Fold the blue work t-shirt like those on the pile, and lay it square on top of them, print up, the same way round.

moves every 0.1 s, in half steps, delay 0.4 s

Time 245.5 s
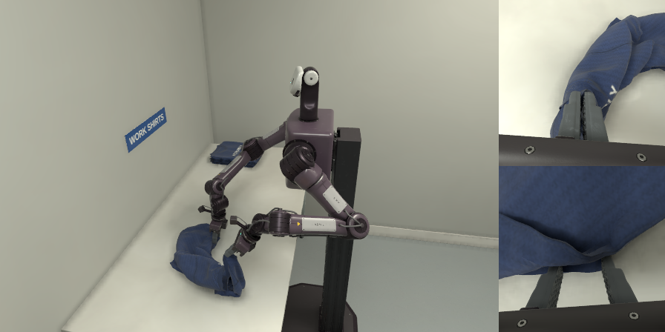C528 R450776578485599503522501598042e498684637 L470730502435574515522500598003e587699500

R496512498499500488500
R498512499499500488500
R500508500497500492500
R501504503498500495500
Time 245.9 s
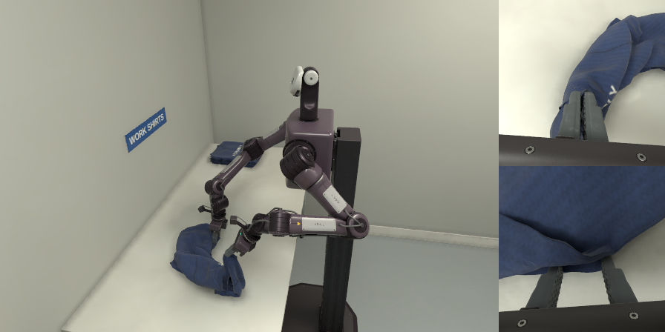C528 R450776578485599503522501598042e498684637 L470730502435574515522500598003e587699500

hold
hold
hold
R502500501
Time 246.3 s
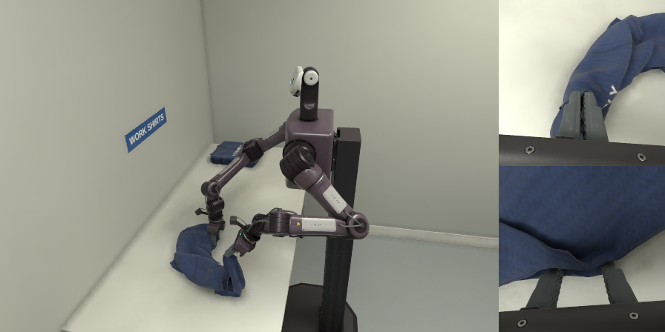C528 R449778578492600502522500598042e498684632 L470731502435574515522500598003e587699500

R502500501500500500497
hold
hold
R502500501499500502496
R502500501499500502508
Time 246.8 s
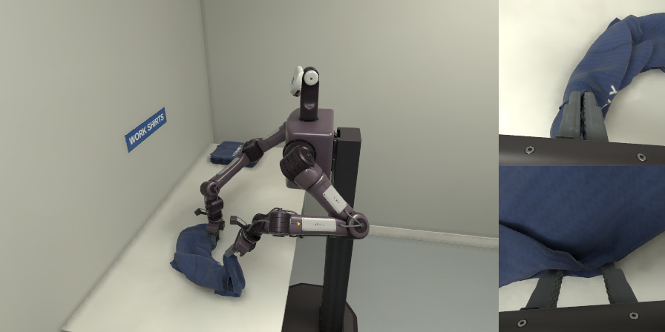C528 R449779578493600502522500598042e498684631 L470730502435574515522500598003e587699500

R503500503500500500497
hold
hold
hold
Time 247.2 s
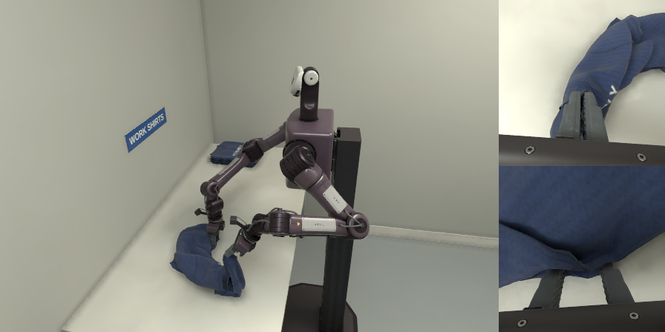C528 R449779578493600501522500598038e498684631 L470730502435574515522500598003e587699500

hold
R502500501500500500497
hold
R502500501500500500497
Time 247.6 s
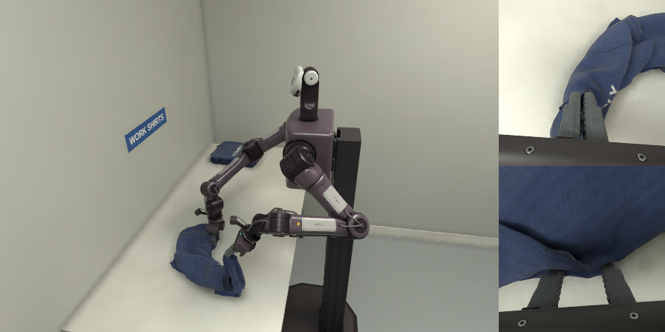C528 R449779578493600501522500598037e498684631 L470730502435574515522500598003e587699500

hold
R504500502500500500497
hold
R504500502500500500497
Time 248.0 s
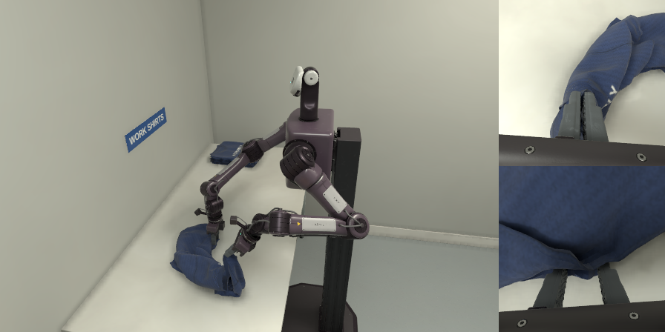C528 R449779578493600501522500598030e498684631 L470730502435574515522500598003e587699500

hold
R502500501499500502497
hold
R504500502500500500497
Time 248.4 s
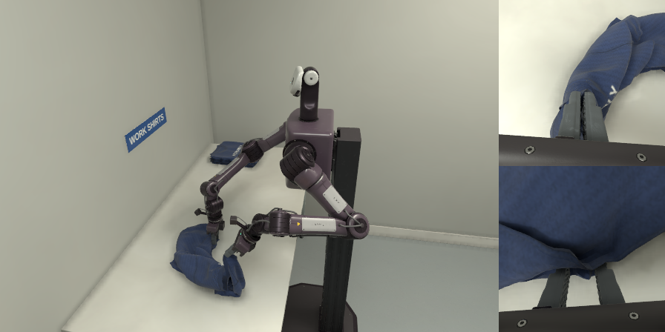C528 R449779578493600502522500598024e498684631 L470730502435574515522500598003e587699500

hold
R502500501500500500497
hold
R502500501500500500497
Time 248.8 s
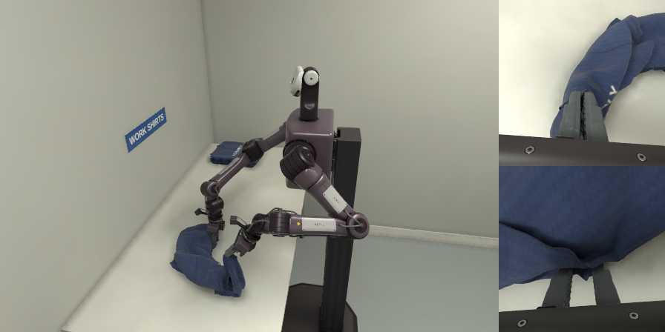C528 R449779578493600501522500598018e498684631 L470730502435574515522500598003e587699500

hold
R502500501500500500497
hold
R504500502500500500497
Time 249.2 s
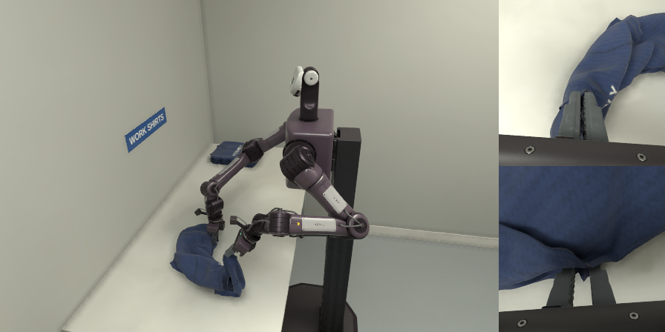C528 R449779578493600502522500598013e498684631 L470730502435574515522500598003e587699500

hold
hold
hold
R505490504 L497494503500502500500
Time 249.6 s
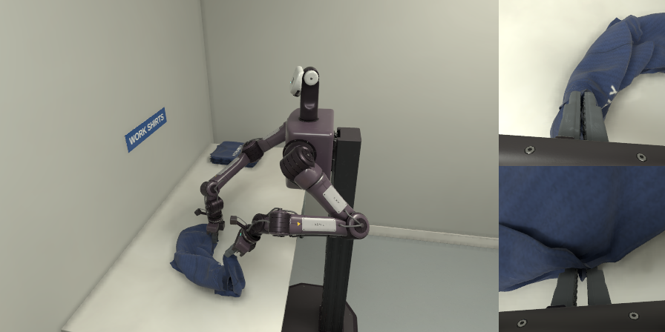C528 R449779578493600502522500597005e498684631 L470730502435574515522500598003e587699500

R506478507499498502500 L489488504500504500500
R508472508499496502500 L484486502500504500500
R509468509499496502500 L483484503500506500500
R509466510501496503500 L481482504500506500500
R510464511501496503500 L481480504500506500500
